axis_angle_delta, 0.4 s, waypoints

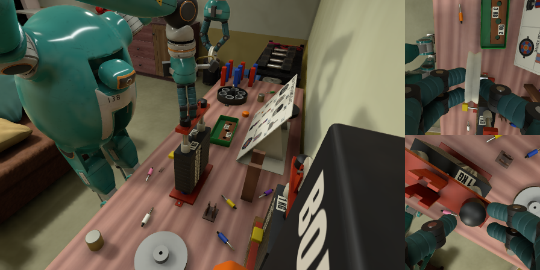R 461 -122 334, 2 6 -100, 57 -82 -3, 30, tips 0 -25 145, 12 23 146, -12 22 146. L 413 214 414, -4 0 -100, 100 -1 -4, 9, tips 0 13 145, 12 -13 146, -12 -13 146. Base. Camera 675 -569 623, -28 75 -60, 93 37 4

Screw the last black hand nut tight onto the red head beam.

right position: 0.0 -0.1 -0.1; rotation: -0.01 -0.07 1.00 54.2; gripper: 3.3; thumb: 0.0 0.0 0.0; index: 0.0 0.2 0.1; middle: 0.0 0.2 0.1
left position: 0.0 0.0 0.0; gripper: 0.0; thumb: 0.0 -1.5 -0.6; index: 0.0 1.1 -0.4; middle: 0.0 1.2 -0.5
base: 0.0 0.0 0.0
